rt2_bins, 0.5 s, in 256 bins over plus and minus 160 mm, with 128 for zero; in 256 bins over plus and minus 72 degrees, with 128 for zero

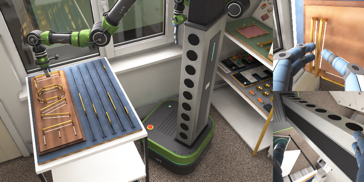R 66 -144 911, -65 27 -71, -76 -20 62, 126, tips 0 -75 146, 12 74 147, -12 74 147. L 565 556 860, 32 -18 -93, -80 47 -37, 10, tips 0 14 145, 12 -14 147, -12 -14 147. Base. Camera -614 1145 1754, 49 -56 -67, -78 -62 -5

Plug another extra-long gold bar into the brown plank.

0 128 128 128 128 128 128 0 128 128 128 128 128 128 128 128 128 130 127 129 136 142 129 254 128 124 128 128 132 128 128 133 128 128 128 128
